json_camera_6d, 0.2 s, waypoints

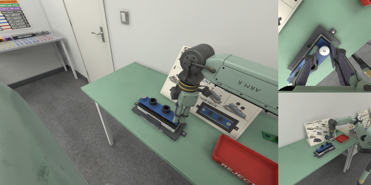R 161 93 480, 0 76 64, -4 64 -76, 31. Base. Camera 476, 0 -76 -64
{"arm": {"position": [0.161, 0.093, 0.480], "rotation": [0.999, 0.021, -0.030, -0.037, 0.644, -0.764], "gripper": 0.031}, "base": [0.000, 0.000, 0.000]}

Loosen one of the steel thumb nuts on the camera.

{"arm": {"position": [0.161, 0.093, 0.480], "rotation": [0.964, -0.174, 0.201, 0.266, 0.621, -0.737], "gripper": 0.022}, "base": [0.000, 0.000, 0.000]}
